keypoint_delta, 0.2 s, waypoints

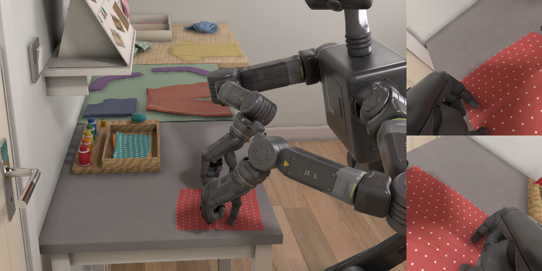R 41 681 1334, 2 99 -14, -100 1 -8, 21, tips 15 22 125, 16 72 125, 6 44 74, -10 41 66, -21 39 59. L 39 681 1166, 1 99 15, 100 0 -9, 18, tips 15 -24 124, 15 -70 125, 7 -43 74, -10 -40 66, -22 -39 59. Base. Camera 1478, 0 38 93, 100 0 0

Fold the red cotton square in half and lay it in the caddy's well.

R500505500504500501496500500t500500499i500499501m500500499r500500500l500500500 L500505500t500500500i500500500m500500500r500500500l500500500 B500500500
